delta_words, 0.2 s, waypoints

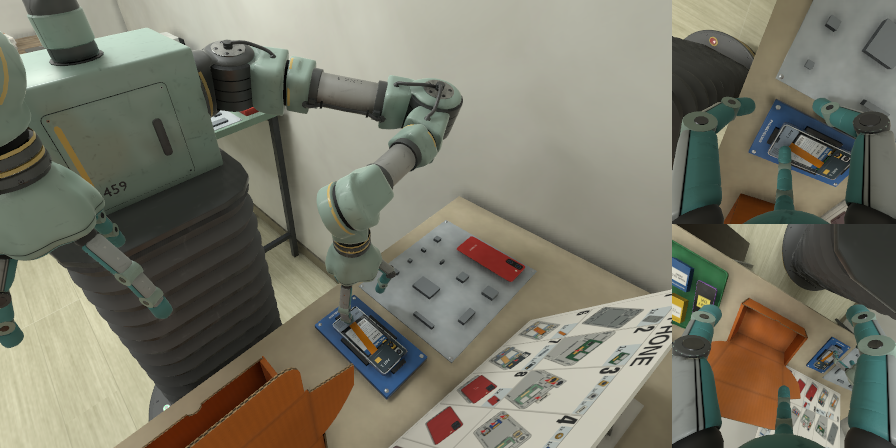R -272 310 254, 0 100 0, 75 0 67, 142, tips 0 -82 147, 71 41 147, -71 41 147. L 16 565 439, 5 99 12, 98 -7 17, 78, tips 0 45 147, 39 -22 147, -45 -24 150. Base. Camera 608, -3 66 75, 100 4 0

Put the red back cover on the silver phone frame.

R left 1 tipaway 0 L left 1 up 1 tipaway 0 close 4t500500500i499500500m505502497 B500500500
